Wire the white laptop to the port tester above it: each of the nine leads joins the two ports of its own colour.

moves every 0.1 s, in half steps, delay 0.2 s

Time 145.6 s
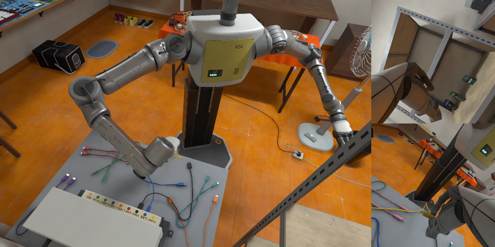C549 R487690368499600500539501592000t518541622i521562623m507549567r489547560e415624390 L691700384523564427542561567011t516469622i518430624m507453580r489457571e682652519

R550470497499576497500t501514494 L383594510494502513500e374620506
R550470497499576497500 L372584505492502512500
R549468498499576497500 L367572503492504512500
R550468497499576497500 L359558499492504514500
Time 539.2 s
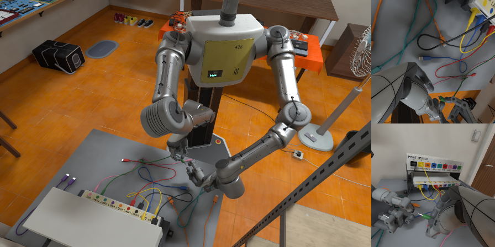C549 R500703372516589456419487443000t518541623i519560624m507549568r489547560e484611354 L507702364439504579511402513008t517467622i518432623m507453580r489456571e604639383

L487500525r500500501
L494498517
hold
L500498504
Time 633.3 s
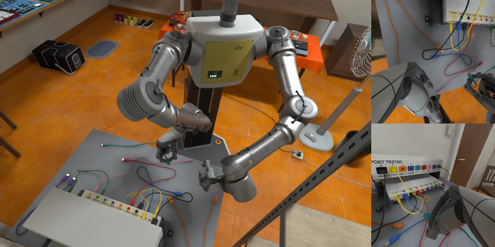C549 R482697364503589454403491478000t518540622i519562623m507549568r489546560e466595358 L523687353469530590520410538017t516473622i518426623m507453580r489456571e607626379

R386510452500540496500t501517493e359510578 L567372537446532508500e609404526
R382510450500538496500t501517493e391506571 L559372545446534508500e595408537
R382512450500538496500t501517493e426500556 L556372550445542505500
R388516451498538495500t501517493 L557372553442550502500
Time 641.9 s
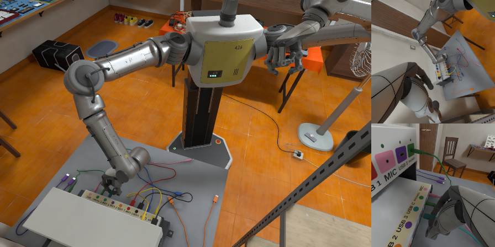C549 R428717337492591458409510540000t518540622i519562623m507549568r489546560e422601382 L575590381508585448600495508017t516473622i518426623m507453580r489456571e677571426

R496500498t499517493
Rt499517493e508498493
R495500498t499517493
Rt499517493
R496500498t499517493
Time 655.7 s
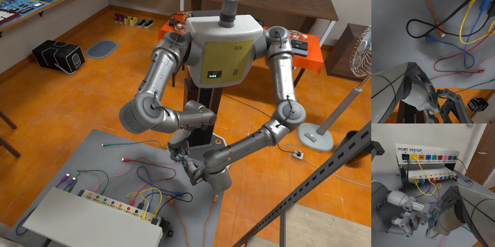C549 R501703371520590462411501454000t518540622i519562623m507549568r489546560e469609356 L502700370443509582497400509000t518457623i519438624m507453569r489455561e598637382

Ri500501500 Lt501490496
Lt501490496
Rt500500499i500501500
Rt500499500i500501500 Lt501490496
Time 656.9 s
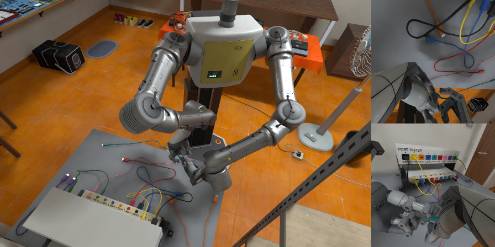C549 R501703371521590462411501454011t517531622i518570624m507547577r489544570e469609356 L502700370443509582498400509000t518457622i519438624m507451568r489453560e598637382

R497488512494494508500e538494493 L504502502499502526500t501490496
R497486512493494510500e543492493 L503498503500500515500t501490496
R495490511495496506500e530498496 Lt501490496
R498496505497498503500 L500498504t501490496
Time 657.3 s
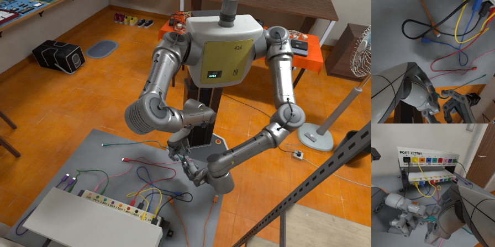C549 R500701372519590460413496451011t517531622i518570624m507547580r489543571e473609355 L502701370443501582511401509000t518457622i519438624m507451568r489453560e601642383

Lt501490496
Lt501490496
Lt501490496
Rt500499501i500502502 Lt501490496
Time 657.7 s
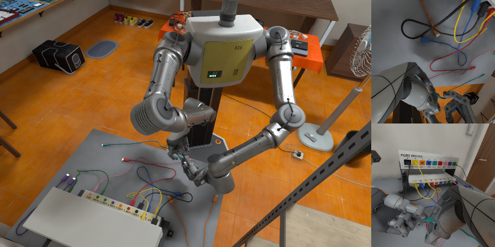C549 R499701373517589458414493450011t517531622i518570624m507547580r489543571e478609355 L502701370443501582511401509000t518457622i519438624m507451568r489453560e601643383

Rt498492508i498512509 Lt501490496
Rt495477512i498527512 Lt501490496
Rt494467510i499533508 Lt501490496
Rt495469503i501526501 Lt501490496
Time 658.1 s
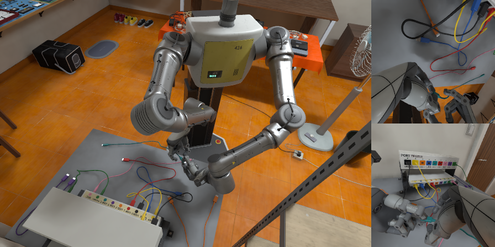C549 R500701373517589458414493450021t515526628i517580631m507547580r489543571e478609355 L502701370443501582511401509000t518457622i519438624m507451568r489453560e601643383

Ri501513498 Lt501490496
Rt499491498 Lt501490496
Lt501490496
Rt500501500i499499500 Lt501490496
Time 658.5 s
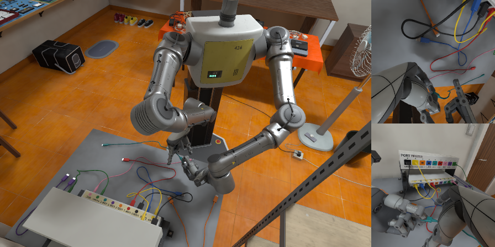C549 R499701373517589458414493450071t509492634i517611635m507547580r489543571e478609355 L502701370443501582511401509000t518457622i519438624m507451568r489453560e601643383

Rt501506501i500496501 Lt501490496
R501496503502500501500t502509501i500493501e511486501 Lt501490496
Rt502510500i500493499e513482500 Lt501490496
Rt502510500i500496499 Lt501490496
Rt502510500i500497498 Lt501490496
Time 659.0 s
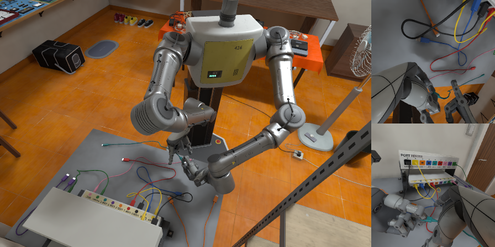C549 R499700373517589458414493450063t510496634i516603637m507547580r489543571e478608354 L502701370443501582511401509000t518457622i519438624m507451568r489453560e601643384

Rt502510500i500495499 Lt501490496
Rt502510500i500492500 Lt501490496
Rt502510500i500490500 Lt501490496
Rt502510500i500490500 Lt501490496
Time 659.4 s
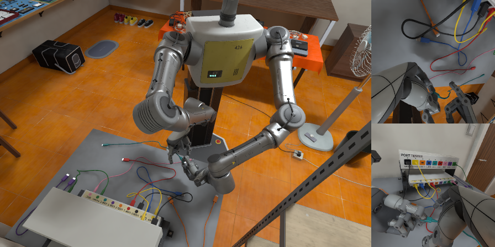C549 R499700373517590459414493450046t512509634i516597635m507547580r489543571e480607354 L502701370443501582511401509000t518457622i519438624m507451568r489453560e601643384

Rt502509500i500490500 Lt501489496
Rt501507500i500490500 Lt501489496
Rt501506500i500489500 Lt501490496
Rt501507500i500489500 Lt501490495
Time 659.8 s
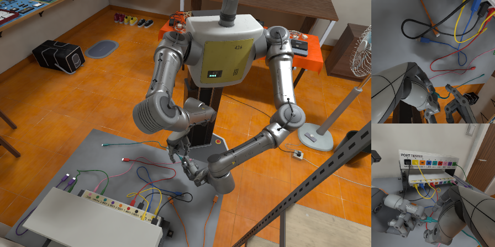C549 R499700373517590459414493450027t514522634i516584636m507547580r489543571e480607354 L502701370443501582511401509000t518457622i519438624m507451568r489453560e601643384

Rt500502500i499495500 Lt501489495
Rt501503500i500496500 Lt501490496
Rt500499500 Lt501490496
Rt500504499i501493498m500500499r500500499 Lt501490496
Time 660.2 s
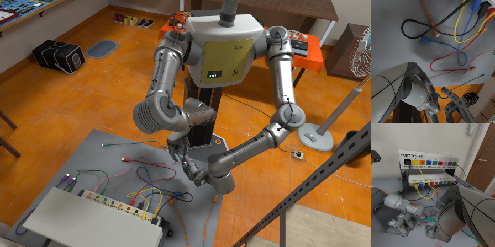C549 R499700373517590459414493450014t515529634i516572636m507547580r489543571e480607354 L502701370443501582511401509000t518457622i519438624m507451568r489453560e601643384

R502498501500494500500t500501500i500497500m500500501r500500501 Lt501489496
R503498499501486503500t501504500m500500501 Lt501489496
Rt500500501i499502501r500500501 Lt501489496
Rt500506499i500494498m500500499r500500499 Lt501489495
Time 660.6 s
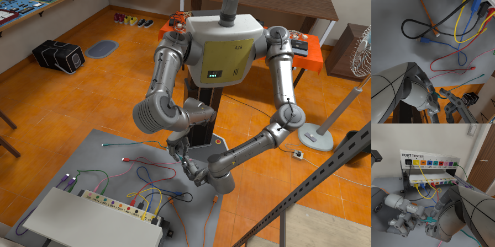C549 R499700373518590460415493448010t515531634i517567635m507547580r489543571e480607354 L502701370443501582511401509000t518457622i519438624m507451568r489453560e601643384

Rt500502500i500500499r501500500 Lt501489495
Rt500501500i500501500 Lt501490495
Lt501490496
Lt501490496
Rr499500500 Lt501489496
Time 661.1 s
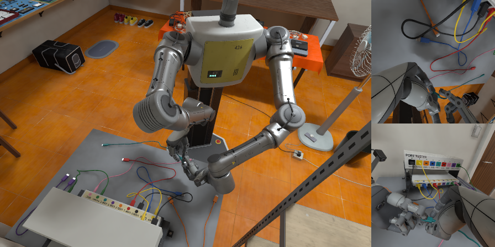C549 R500700373518590460417493445007t516534634i517567635m507547580r490543572e480606354 L502701370443501582511401509000t518457622i519438624m507451568r489453560e601643384

R504498502498498504500t500504500i500497500 Lt501489496
R506498501495498506500i500496500 Lt501489496
Rt500504500i500496500 Lt501489495
Rt501504500i501496500 Lt501489495
R501496503499500502500t500499500i500497500 Lt501489496
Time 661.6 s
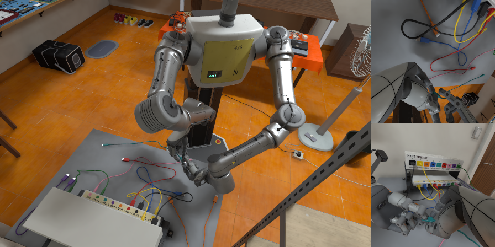C549 R500700372517590459418490444003t516536634i517565635m507547580r489543572e482607354 L502701370443501582511401509000t518457622i519438624m507451568r489453560e601643384

Rt500508497i501492497r500500499 Lt501489496
Rt502517493i503484493m500500497r500500497 Lt501489496
Rt503525490i505477489 Lt501489495
Rt502524490i504478490m500500496r500500497 Lt501489495
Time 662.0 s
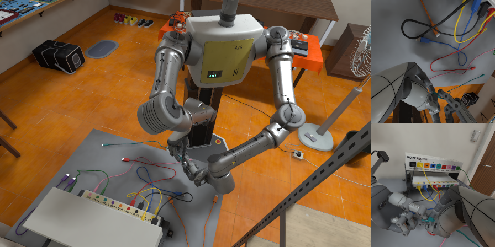C549 R500700372516590459418489444001t516537634i517562635m507547580r489543571e483607354 L502701370443501582511401509000t518457622i519438624m507451568r489453560e601643384

R501498503t502523491m500500497r500500497 Lt501489495
Rt502523491m500500497r500500497 Lt501491496i502508496
Rt502523491m500500497r500501497 Lt500497499i500503499
Rt502523491m500500497r500501497 Lt500501500i499500500
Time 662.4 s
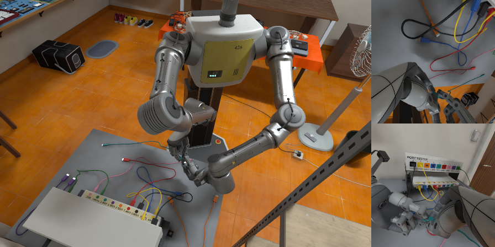C549 R500700372516590459418489444000t517539633i518561635m507547575r489543567e483607354 L502700370443501582511401509000t518457622i519439624m507451568r489453560e601642384

Rt502523491m500500497r500501497 Li500499500
Rt502523491m500500497r500501497 Li500499500
Rt502523491m500500497 Lt500501500i500499500
Rt502522491m500501497r500501498 Lt500502500i500497500
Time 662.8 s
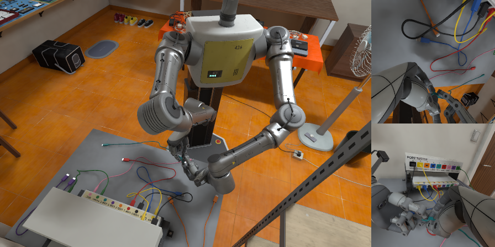C549 R500700372516590459418489444000t517539633i519561635m507547572r489544563e483607354 L502701370443501582511401509000t518459622i519437624m507451568r489453560e601643384

Rt503522491r500501499 Lt499508500i499494500m500501503r500501503
Rt503523491m500501499r500501499 Lt498511500i499491500m500501506r500502506
Rt503523491 Lt499510500i499492500m500500506r500503507
Rt503523491 Lm499500507r500502506
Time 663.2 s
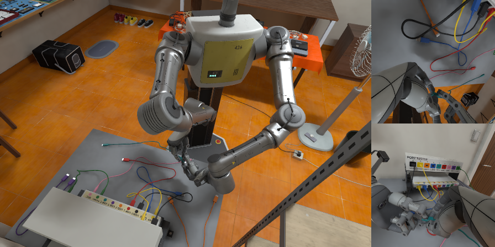C549 R500700372516590459418489444000t517539633i519561635m507548568r489546561e483607354 L502701370443501582511401509004t518462622i519434624m507451569r489453561e601643384

Lm499501506r500501504
Lr500500503
Lm500501502
hold
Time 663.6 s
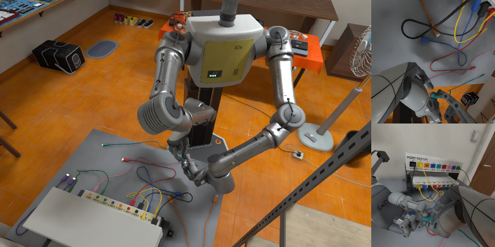C549 R500700372516590458418489444000t517540633i519561635m507549568r489546560e483607354 L502701370443501582511401509017t516472622i518426624m506452578r489457569e601643384

L506498496m500500501
L511498490
L518498480
L525498470
R501486503 L528496467
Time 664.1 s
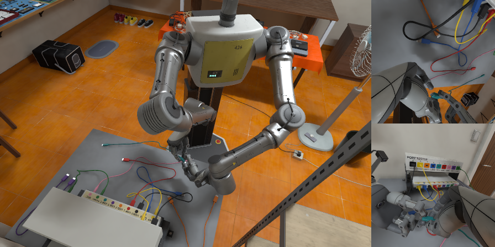C549 R500700372516590459418489444000t517540633i519561635m507549568r489546560e483607354 L503701369443501582511401509017t516472622i518426624m506453580r489456571e601643384

R499474502 L528494469
R488464497501506498500 L529486471493506501500
R470466488501514498500 L534472474482512501500
R437480473502526496500 L551446471466522502500
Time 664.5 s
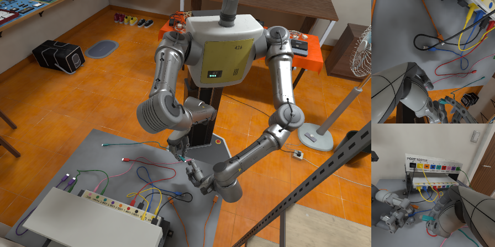C549 R500698372516590459418489444000t517540633i519561635m507549568r489546560e482605354 L508700362443501582511401509017t516472622i518426624m506453580r489456571e600642384

R407498462502538496500 L569422465454530503500e556420479
R391508454502544495500 L580400470447534504500
R387512453502546495500 L581386482444536503500
R387510453501546494500e370472563 L579378501441538504500
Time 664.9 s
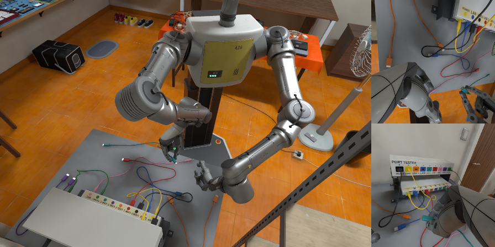C549 R488694367511590457409491459000t517540633i519562635m507549568r489546560e466595358 L518692355454518587515405528017t516472622i518426624m506453580r489456571e606632381

R387510453501546494500e368498576 L573374518443538505500
R387510453501548494500e376508579 L566372533443540505500
R385510454499546493500t506523491 L558372542444540503500
R386510452498546495500t506523491 L555374547444544503500
